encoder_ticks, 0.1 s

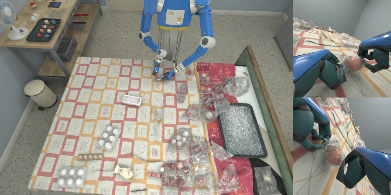R joints 1 13 -33 105 -27 -82 36, 462 -160 795, -4 -34 -94, 99 -12 0, 0, tips 17 37 106, 19 50 108, 7 45 63. L joints 61 23 -123 75 110 38 46, 475 -77 770, -14 -85 -50, -99 16 1, 0, tips 15 -41 106, 19 -55 107, 7 -44 66. Torso joints 700. Base. Camera 1497 -142 2072, -51 -4 -86, -7 100 -1
2054,2191,1668,3248,1739,1117,2457,0,17,37,106,19,50,108,7,45,63,2738,2311,648,2902,3298,2480,2571,0,15,-41,106,19,-55,107,7,-44,66,700,0,0,2048

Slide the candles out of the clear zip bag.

2054,2191,1668,3249,1739,1118,2457,0,20,56,95,23,34,95,7,45,63,2738,2312,648,2903,3298,2480,2571,13,17,-26,108,17,-67,108,7,-44,70,700,0,0,2048
